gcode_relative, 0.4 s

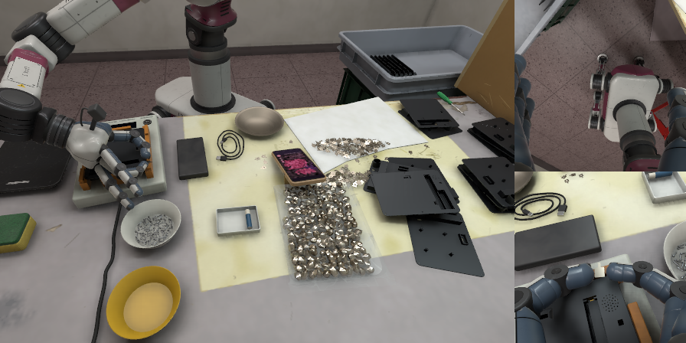R 363 -563 67, 65 55 -52, 63 -78 -5, 10, tips 0 -15 129, 23 101 131, 0 13 131, -23 102 129. L 500 210 323, 0 0 -100, 0 -100 0, 126, tips 0 76 145, 23 -74 147, 0 -74 147, -23 -74 147. Camera 787 -799 489, -38 59 -72, 82 57 4

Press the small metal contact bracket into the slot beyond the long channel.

T1 G91 G1 X0.0 Y0.0 Z0.0 A0.0 B0.0 C0.0 S10.3
